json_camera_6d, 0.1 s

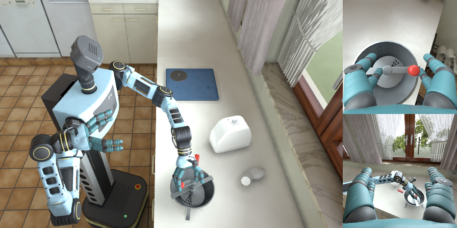R -194 54 849, 92 -23 32, 38 73 -57, 112, tips 19 -66 131, 19 66 131, -19 66 131, -19 -66 131. L 77 303 1104, 14 98 13, -89 18 -41, 96, tips 19 56 131, 19 -56 131, -19 -46 132, -19 48 132. Base. Camera 2124, 1 -68 -73
{"right": {"position": [-0.194, 0.054, 0.849], "rotation": [0.105, -0.648, -0.755, 0.378, 0.728, -0.572], "gripper": 0.112, "thumb": [0.019, -0.066, 0.131], "index": [0.019, 0.066, 0.131], "middle": [-0.019, 0.066, 0.131], "ring": [-0.019, -0.066, 0.131]}, "left": {"position": [0.077, 0.303, 1.104], "rotation": [0.424, 0.062, -0.903, -0.895, 0.184, -0.407], "gripper": 0.096, "thumb": [0.019, 0.056, 0.131], "index": [0.019, -0.056, 0.131], "middle": [-0.019, -0.046, 0.132], "ring": [-0.019, 0.048, 0.132]}, "base": [0.000, 0.000, 0.000]}

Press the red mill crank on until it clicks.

{"right": {"position": [-0.194, 0.054, 0.850], "rotation": [0.105, -0.649, -0.754, 0.378, 0.727, -0.573], "gripper": 0.112, "thumb": [0.019, -0.066, 0.131], "index": [0.019, 0.066, 0.131], "middle": [-0.019, 0.066, 0.131], "ring": [-0.019, -0.066, 0.131]}, "left": {"position": [0.077, 0.307, 1.109], "rotation": [0.425, 0.063, -0.903, -0.894, 0.184, -0.408], "gripper": 0.096, "thumb": [0.019, 0.056, 0.131], "index": [0.019, -0.056, 0.131], "middle": [-0.019, -0.036, 0.132], "ring": [-0.019, 0.041, 0.132]}, "base": [0.000, 0.000, 0.000]}
